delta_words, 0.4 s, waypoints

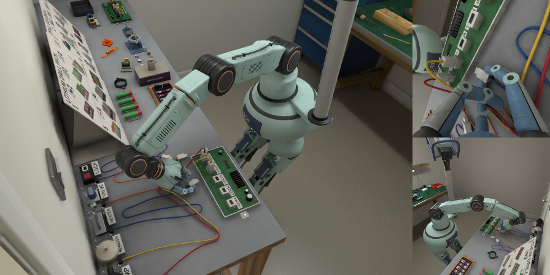R -24 878 627, 63 73 27, -67 68 -30, 26, tips 0 29 102, 19 4 150, -12 9 148. Base. Camera 901, 2 73 69, 100 -3 0

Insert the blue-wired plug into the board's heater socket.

R right 8 up 62 near 2 tipnear 6 cw 2 tipleft 4 close 15t500500499i482499494m517498492 B500500500
